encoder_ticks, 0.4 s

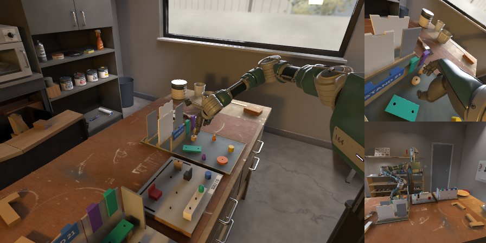R joints 57 80 -83 107 39 -86 140, 440 -487 91, 22 -5 -97, -13 -99 2, 51, tips 15 14 124, 23 80 125, 6 80 125, -10 40 66, -22 40 59. Torso joints 800. Base. Camera 536 458 656, -2 -87 -49, -100 0 2
2702,2957,1108,3269,2495,1068,3638,51,15,14,124,23,80,125,6,80,125,-10,40,66,-22,40,59,800,0,0,2048

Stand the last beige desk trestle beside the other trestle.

2688,2970,1132,3145,2545,1115,3643,51,15,14,124,23,80,125,6,80,125,-10,40,66,-21,40,59,800,0,0,2048
